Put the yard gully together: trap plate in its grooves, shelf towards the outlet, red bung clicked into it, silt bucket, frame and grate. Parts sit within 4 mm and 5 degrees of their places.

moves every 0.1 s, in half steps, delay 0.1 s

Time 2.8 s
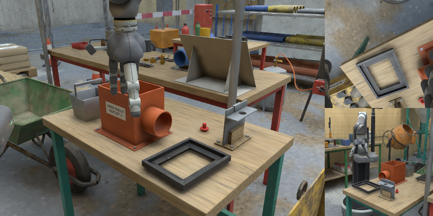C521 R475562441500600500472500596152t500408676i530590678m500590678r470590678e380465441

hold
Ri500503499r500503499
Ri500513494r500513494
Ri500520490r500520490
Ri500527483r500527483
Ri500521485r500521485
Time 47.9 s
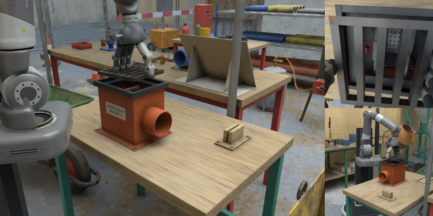C521 R472565522508599492427512567137t500421677i530581679m500581679r470581679e404462458

hold
hold
R498504501
R496518502503500501500
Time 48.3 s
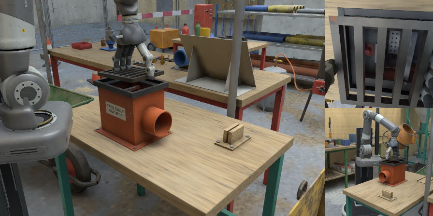C521 R472566522508599491427512567137t500421677i530581679m500581679r470581679e405462459

R496520502
R498512501503500501500
R497508499
R497508499
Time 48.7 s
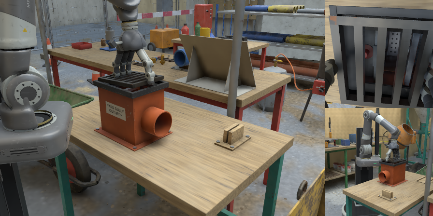C521 R472571522509599491427513567137t500421677i530581679m500581679r470581679e407462460

R500500500
R499492498
R499492498
hold
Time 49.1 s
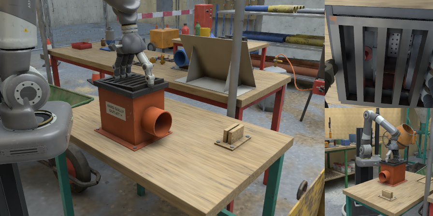C521 R472574522510599491427513567137t500421677i530581679m500581679r470581679e407462460

R499500498501500502500t500533503i500482503m500482503r500482503
R501500497t500511502i500494501m500494501r500494501
R501496497t500499500i500501500m500501500r500501500
Rt500498500i500502500m500502500r500502500
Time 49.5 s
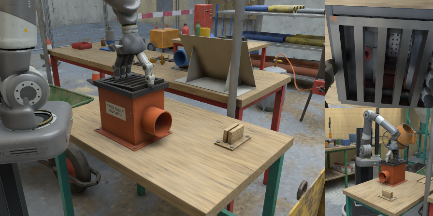C521 R472574522510599491427514567140t500420677i530583678m500583678r470583678e407462461

Rt500497500i500502501m500502501r500502501
hold
Rt500498500
Ri500501500m500501500r500501500
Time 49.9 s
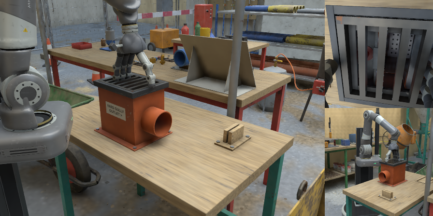C521 R472573522509599491427513567145t500417677i530585679m500585679r470585679e407462460

hold
R500486500
R500462500
R495432493503500501500
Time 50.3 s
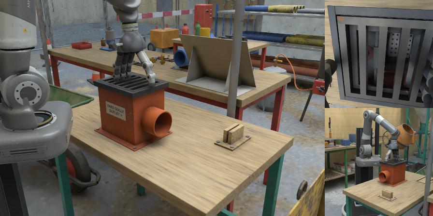C521 R472569522509599491427513567146t500417677i530586679m500586679r470586679e406462460

R483404481504500505500t500497500
R471396469508500508500i500499499m500499499r500499499
R463406462509500511500t500497499
R466426463507502512500t500498499i500500499m500500499r500500499
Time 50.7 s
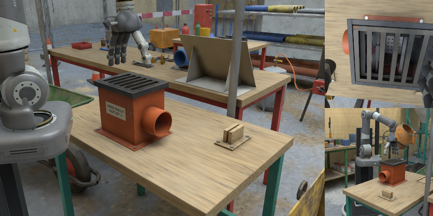C521 R467548516504600497427505568147t500414677i530584679m500585679r470585679e393462451

R474448472504502509500
R484470483502500505500
R493488494
R499498498
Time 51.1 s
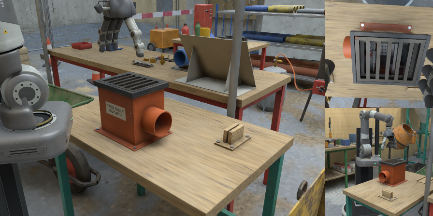C521 R462541512501600501427500568149t500413676i530585678m500585678r470585678e388462447

hold
hold
hold
hold
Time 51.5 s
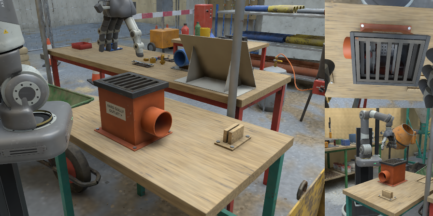C521 R463541512500600500427500568149t500413676i530585678m500585678r470585678e388462448

hold
hold
hold
hold
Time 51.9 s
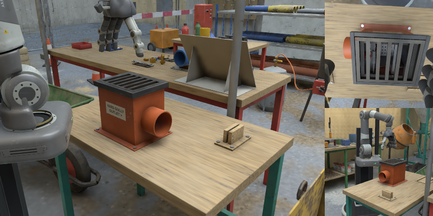C521 R463541512500600500427500568149t500413676i530585678m500585678r470585678e388462448

hold
hold
hold
hold
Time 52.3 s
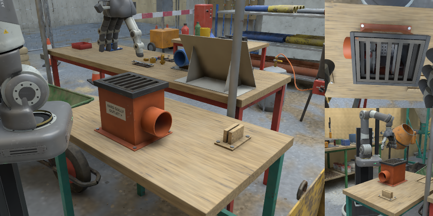C521 R463541512500600500427500568149t500413676i530585678m500585678r470585678e388462448

done
